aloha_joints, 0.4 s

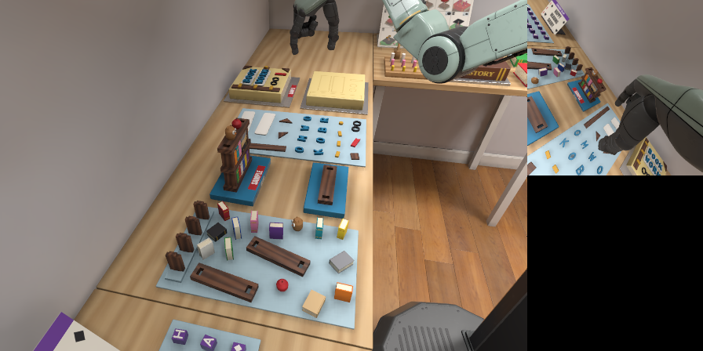R joints 54 44 85 36 -110 -53, 546 -433 350, 0 -2 -100, 96 29 -1, 55, tips 20 4 149, 20 104 150, 8 52 89, -13 48 80. Torso joints 799. Camera 582 487 690, 9 -75 -66, -100 -9 -3
[0.936, 0.766, 1.482, 0.632, -1.917, -0.920, 0.48, 0.020, 0.004, 0.149, 0.020, 0.104, 0.150, 0.008, 0.052, 0.089, -0.013, 0.048, 0.080, 0.799]

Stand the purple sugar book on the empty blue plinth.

[0.832, 0.677, 1.522, 0.717, -1.949, -1.085, 0.27, 0.020, 0.020, 0.149, 0.020, 0.086, 0.150, 0.007, 0.052, 0.090, -0.013, 0.048, 0.080, 0.799]
